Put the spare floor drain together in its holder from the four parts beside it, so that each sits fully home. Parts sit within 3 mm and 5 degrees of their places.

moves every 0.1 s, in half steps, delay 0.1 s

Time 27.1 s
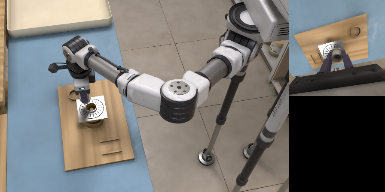C553 R458754438499600500482500598031e528683385

R522504484
hold
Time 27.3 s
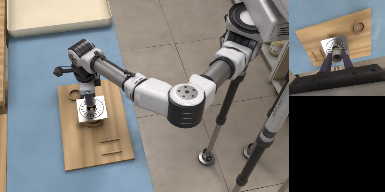C553 R462755435499600500482500598031e533683381

hold
hold
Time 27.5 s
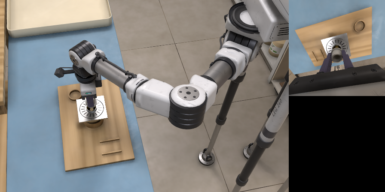C553 R462755435500600500482500598031e534683381

R498510502
R496520501
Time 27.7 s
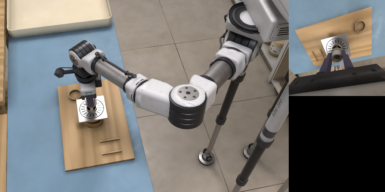C553 R462755435500600500482500598031e533683381

R496526501
R498524500
